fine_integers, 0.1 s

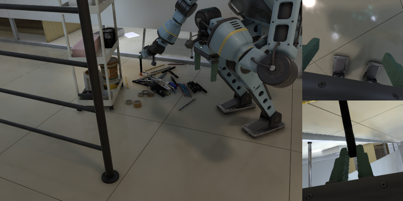R 321 -753 136, 28 -81 -52, 95 32 1, 15. L 336 99 362, 0 0 -100, 0 -100 0, 110. Camera 866 964 812, -29 -82 -49, -93 35 -4
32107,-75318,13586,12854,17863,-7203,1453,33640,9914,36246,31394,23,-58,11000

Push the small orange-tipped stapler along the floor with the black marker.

31730,-74633,13585,12860,17854,-7192,862,33638,9915,36250,31393,22,-56,11000
